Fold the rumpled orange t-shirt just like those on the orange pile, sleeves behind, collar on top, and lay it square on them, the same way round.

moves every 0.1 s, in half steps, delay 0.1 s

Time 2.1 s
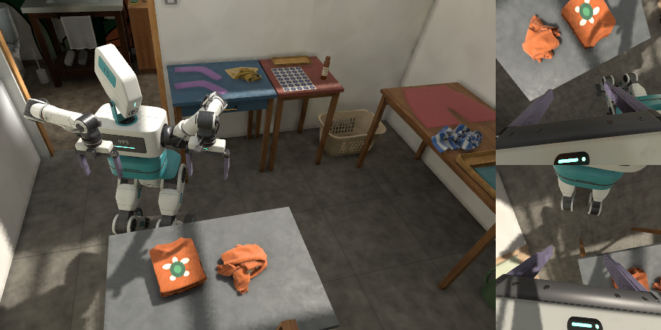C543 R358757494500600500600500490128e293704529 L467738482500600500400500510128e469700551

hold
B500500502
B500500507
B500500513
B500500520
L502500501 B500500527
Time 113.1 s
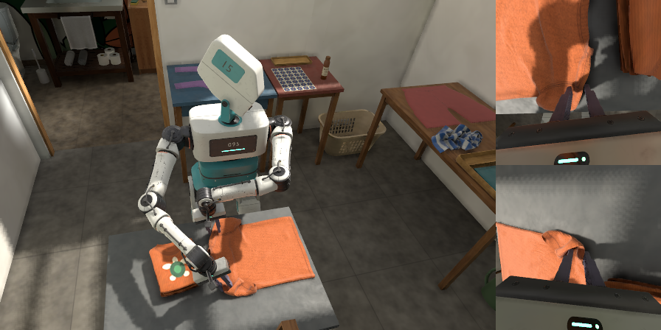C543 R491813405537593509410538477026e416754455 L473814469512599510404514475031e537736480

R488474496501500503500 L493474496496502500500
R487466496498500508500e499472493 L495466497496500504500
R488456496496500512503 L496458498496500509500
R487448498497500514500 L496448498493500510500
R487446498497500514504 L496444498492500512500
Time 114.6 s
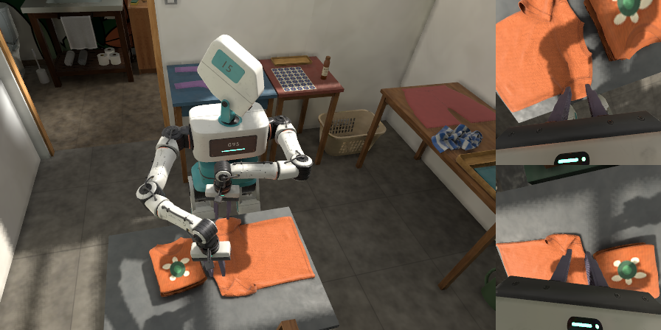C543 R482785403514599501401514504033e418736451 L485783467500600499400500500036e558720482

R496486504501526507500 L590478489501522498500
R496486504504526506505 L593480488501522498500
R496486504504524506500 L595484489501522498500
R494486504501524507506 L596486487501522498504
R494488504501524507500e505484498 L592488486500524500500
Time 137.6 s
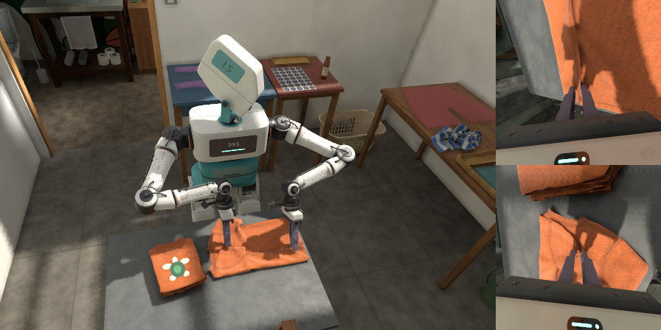C543 R489812454510591460477541588016e412746453 L562813451514583445480556580016e614745529

R493480514505500503506 L496482518506500501505
R493478514510500503500e495480497 L496480516512500504500
R492476516514500503509 L500478518516500504509
R488472514516500504500 L500474518518500504500
R485470513516500504504 L501472521520500505512
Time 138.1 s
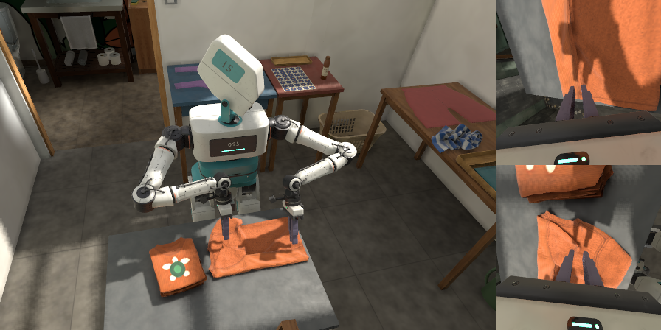C543 R487806458508594468477533591025e411742453 L561807456512588453478548585016e615741530

R481468511516500504500 L503472521520500505500
R480468513515500505503 L504470522518500504504
R479468514515500505500 L505472525518500504500
R478470513515500505500 L504474527519500503500
R476472513514500503500 L505476530519500503500
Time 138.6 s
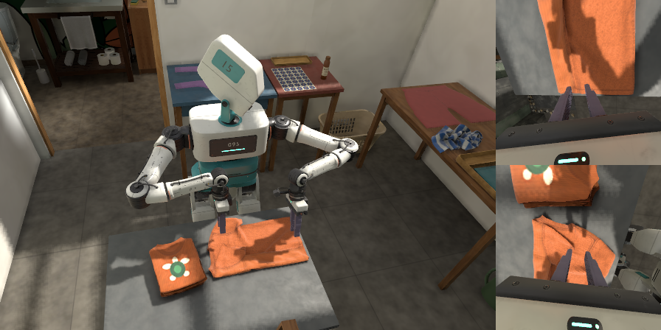C543 R482797462505598483475518595032e407737453 L562799462507595470477531592032e616736530

R475476514514500503504 L507480535518500504500
R471476517513500504500 L509482540518500504500
R469476518515500505500 L511482546516500504500
R467478517515500505500 L512484548516500504500
R464480518513500504504 L512484553516500504500
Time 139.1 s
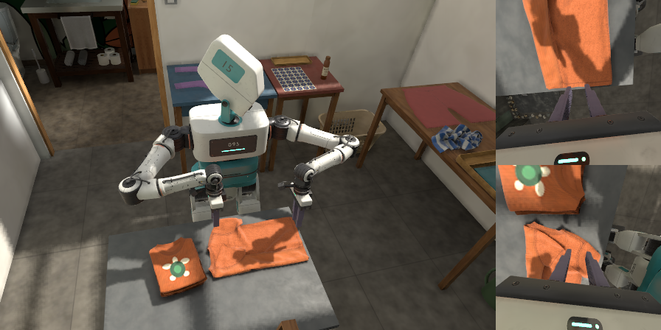C543 R474790466501600496475504597036e401734455 L564794473503599486476514596032e617733533

R463480520514500503500 L513486555518500504500
R464482518514500503500 L515488555516500504500e510488530
R477490511 L510494534510500503500
L503498513
R500500500
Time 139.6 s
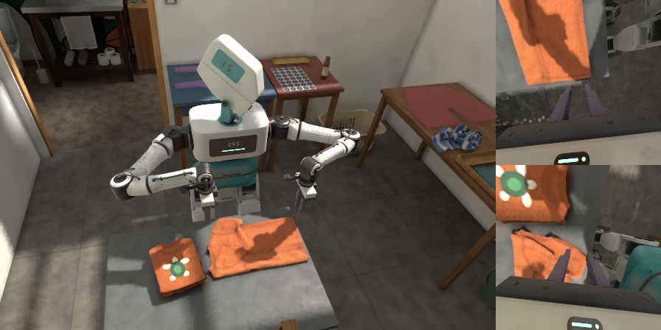C543 R465785470499600508475492596040e393733458 L567790486500600499476501597032e619731540

hold
R505502503 L496504500
R530518520 L479522505
R557534538497500501497 L461542512
R565540544496500500500 L457550514
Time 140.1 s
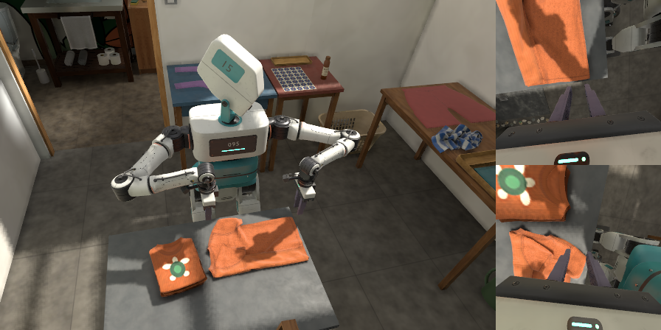C543 R468786472498600508475492596040e396733457 L565792487499600500476500597032e619731539

R562538542495500497500 L457548514
R557538538e565516486 L462542513
R550538534496500498500e559516489 L468538511
R542538528495500497500e550518494 L479536507
R534536521495500497497e544516497 L487532504
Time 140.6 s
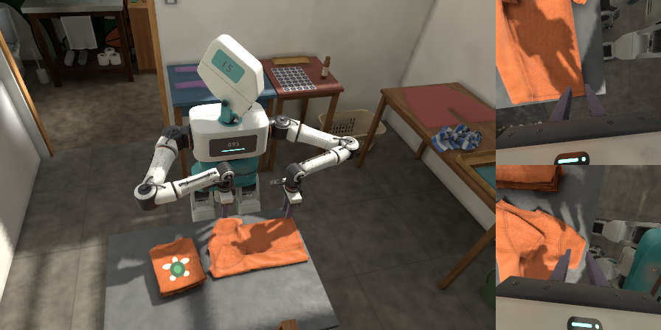C543 R484797483498600504475496597037e417738451 L554805490500600500476500597032e617737532

R524536514496500498500 L495528502
R515534510496500498500 L497526501
R506534505 L500524500
R502534501 L500522500e498504499
R499534497 L500520500e497498496
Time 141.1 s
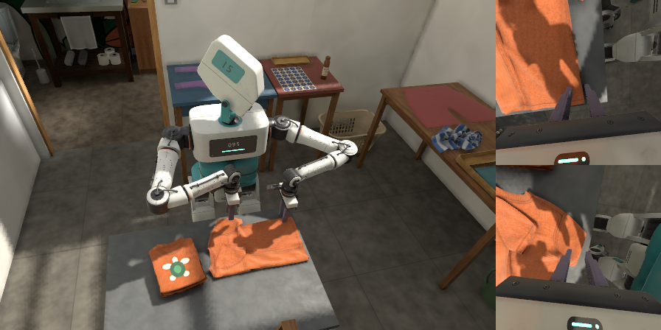C543 R490807487500600500475500597034e425743451 L552813491500600500476500597032e616741531

R498532499 L500518500e498504499
R500532500 L502516501
R500530500 L500512500
R500518500 L500506500
hold
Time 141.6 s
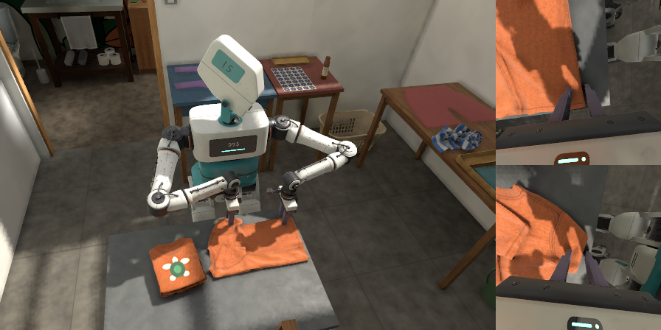C543 R490816487500600500475500597034e424748452 L552817491500600499476501597032e616742531

hold
R502504496500500500490 L502504496503500499490
R501504494500500500480 L501504494503500499482
R502504492 L502504492
R503502490502500501466 L503504490500500500468
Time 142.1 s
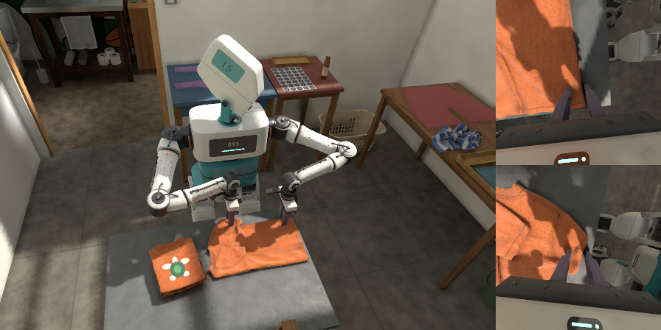C543 R490817486500600499475501597033e424748452 L552817490500600500476500597032e615742530

R502502492 L503504490
R502504492 L503504495
R503504490 L502504492
R503504490 L502504492
hold
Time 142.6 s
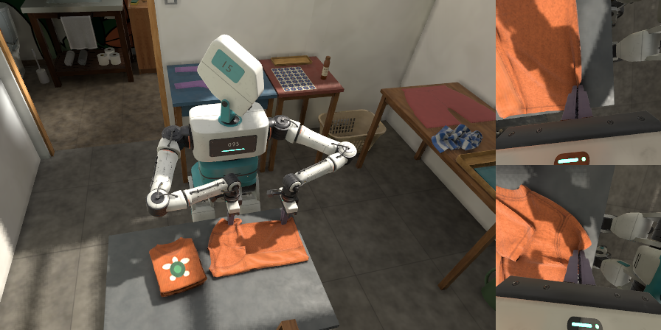C543 R491817484500600500475500597003e423748452 L553817488500600500476500597002e615742530

hold
R499504497 L501504498
hold
R499500497
R498486495 L501496498
R499472493 L502486496
R501464489 L502480496
R502462487 L503480495
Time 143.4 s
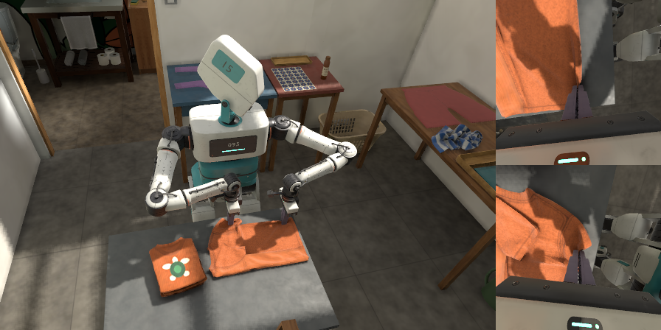C543 R491814483500600500475500597003e423746452 L553816487500600500476500597002e615741529

R504466484 L501482494
R504470482 L502482492
R504472479502500501500 L502484492504498502500
R503474477504500500500 L503486490508498502500
R505476471504500500500 L503486486510500503500
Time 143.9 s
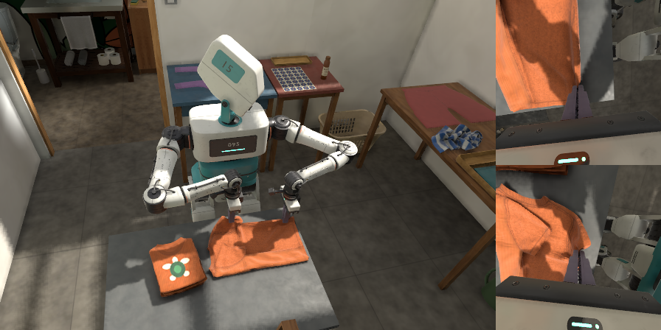C543 R492804478500600501475499597003e422741451 L554810486500600501475499597002e615739529

R507478468505500503500 L503486481510500503500
R509480464505500503500 L505488480508500502500
R512482459504500500500 L507488477508500502500
R512484454504500500500 L506490474508500502500
R509486455504500502500 L506492474508500502500
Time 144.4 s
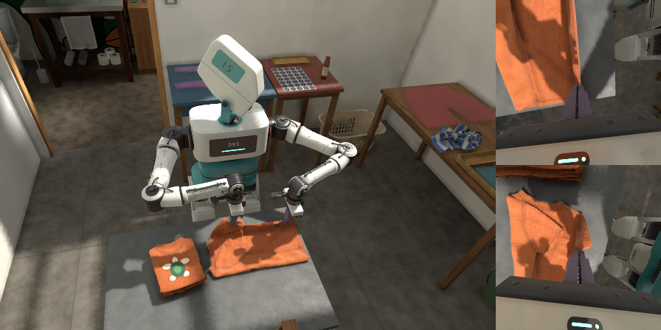C543 R494798469499600506475494597003e422738451 L555807480497600509475490596002e613738524

R507492472502500501500 L504496484
hold
hold
L500500500
hold
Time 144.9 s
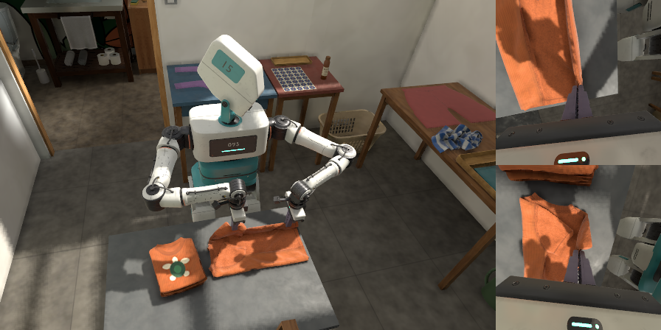C543 R496796463498600508475492596003e423737451 L556806477496599513475487596002e612738521

hold
R502506487508500502500 L503502495508500502500
R506510474516500504500 L504504487516500504500
R508512470518500504500 L504506484520500505500
R507510472516500504500 L503506486518500504500
R505512476514500503500 L503506486516500504500
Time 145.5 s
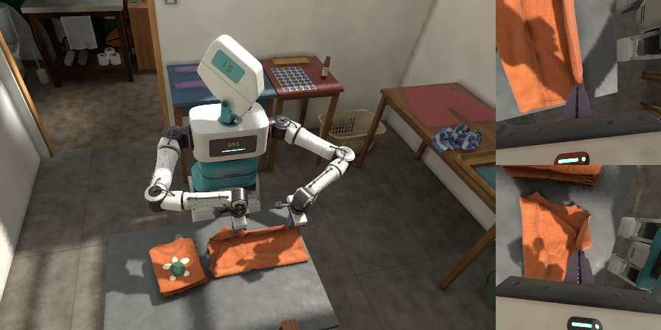C543 R497798458496598518475482595003e425739451 L556806474494597523476477594002e609739517

R504514478514502503500 L504506487516500504500e480500472
R506514479515500505500 L504506488518500504500
R505514480515500505500 L504506488516500504500
R504516482515500505500 L503510490516500504500
R504516484516500504500 L500510491516500504500
